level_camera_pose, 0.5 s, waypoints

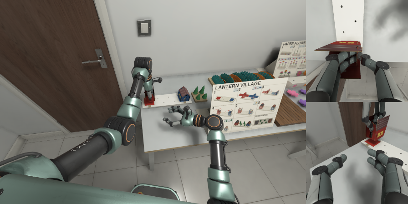R 86 553 369, -80 39 46, 50 0 87, 50, tips 0 -34 146, 12 33 146, -12 33 147. L -17 547 510, 12 99 6, 9 5 -99, 0, tips 0 7 144, 12 -6 146, -12 -6 146. Base. Camera 657, 0 77 64, 100 0 0
R521638342420539546550500587050t500500500i500500500m500500500 L496637378512599506509505401000t500500500i500500500m500500500 B500500500

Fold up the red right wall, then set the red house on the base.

R521639343420539546550500587050 Lt500487493i500511495m500508496
